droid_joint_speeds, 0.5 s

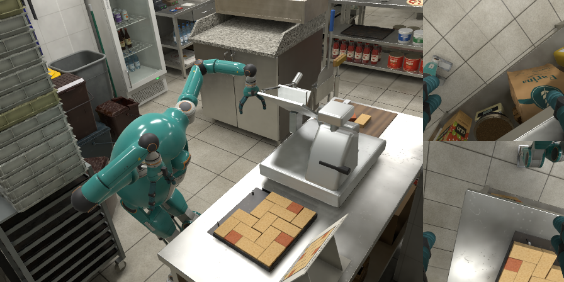R joints 134 118 -66 128 131 -115 -40, 271 -359 261, 0 0 -100, 0 100 0, 126, tips 0 -75 146, 12 74 147, -12 74 147. L joints 95 126 -71 108 -68 88 35, 348 527 141, 1 0 -100, 88 47 1, 119, tips 0 69 146, 12 -68 147, -12 -67 147. Torso joints 404. Base. Camera 953 -1218 1190, -38 74 -56, 92 38 -12

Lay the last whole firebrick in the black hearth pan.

[0.00, 0.00, 0.00, 0.00, 0.00, 0.00, 0.00, 0.00, 0.000, 0.000, 0.000, 0.000, 0.000, 0.000, 0.000, 0.000, 0.000, 0.00, 0.00, 0.00, 0.00, 0.00, 0.00, 0.00, 0.06, 0.000, 0.000, 0.000, 0.000, 0.000, 0.000, 0.000, 0.000, 0.000, 0.000, 0.048, 0.112, -0.065]
